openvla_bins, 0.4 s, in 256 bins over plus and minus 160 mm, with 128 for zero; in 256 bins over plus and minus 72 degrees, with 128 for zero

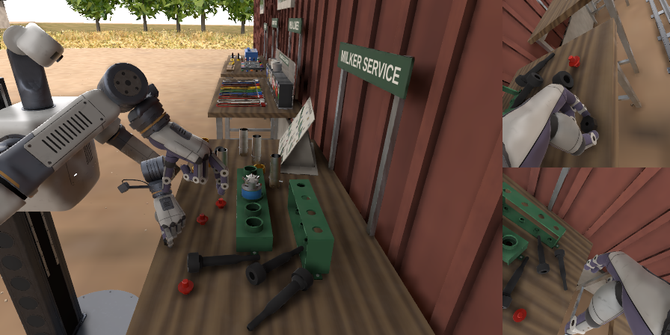R -115 38 625, -1 90 43, 100 0 3, 94, tips 15 -8 124, 24 99 125, 6 103 125, -10 40 67, -21 39 60. L -255 223 959, -1 90 43, -53 -37 76, 13, tips 16 -27 124, 15 -65 125, 7 -45 63, -10 -42 56, -22 -42 51. Base. Camera 641, 1 -90 -43

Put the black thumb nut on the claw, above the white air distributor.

134 130 159 137 136 127 207 128 138 130 128 123 129 128 123 128 128 129 127 128 128 128 151 80 125 128 116 122 0 128 128 128 128 128 128 128 128 128 128 128 128 128 128 128 128 128 128
